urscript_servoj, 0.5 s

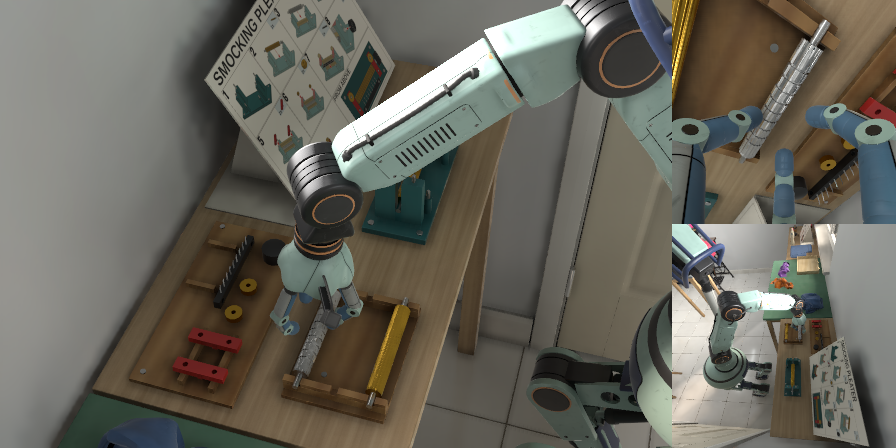R joints -29 16 93 -12 54 34, 477 228 59, 13 0 -99, 99 0 13, 43, tips 0 -29 147, 26 15 147, -26 15 147. Torso joints 81. Base. Camera 171 927 1051, 24 -64 -73, -95 -31 -4
servoj([-0.5000, 0.2778, 1.6178, -0.2143, 0.9414, 0.6002])
rq_move(178)
set_thumb([0.000, -0.029, 0.147])
set_index([0.026, 0.015, 0.147])
set_middle([-0.026, 0.015, 0.147])
set_torso([0.081])
set_base([0.000, 0.000, 0.0000])

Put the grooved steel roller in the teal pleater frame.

servoj([-0.4918, 0.3190, 1.6595, -0.2244, 0.8603, 0.6125])
rq_move(177)
